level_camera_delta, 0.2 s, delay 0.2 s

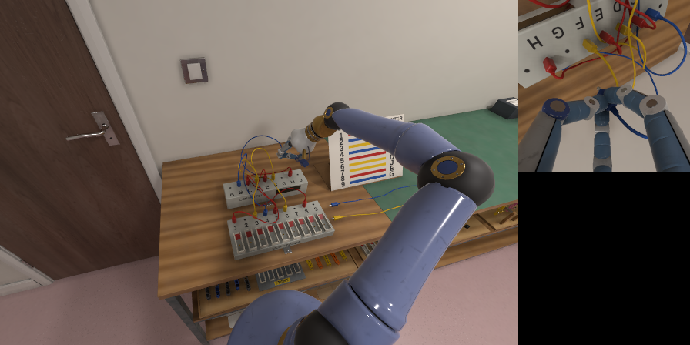R 89 531 647, -51 80 32, -69 -60 41, 2, tips 0 -3 142, 12 2 145, -11 4 146. Base. Head -15 44. Camera 1509, 0 69 72, 100 0 0

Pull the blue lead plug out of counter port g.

R432440536500500500509t500509494i474492482m526489481
